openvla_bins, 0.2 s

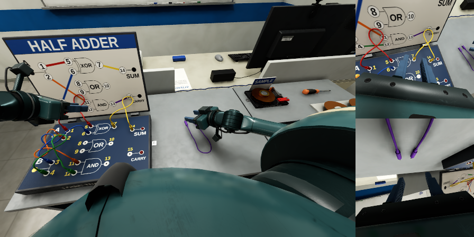R 66 -13 606, -57 -10 81, -73 52 -45, 51. L -332 -37 430, 21 -6 98, 95 23 -19, 30. Base. Head -22 50. Camera 535, 0 -64 -77

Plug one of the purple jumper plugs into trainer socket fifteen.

139 133 131 128 142 143 117 128 128 128 128 128 128 69 128 128 128 128 128
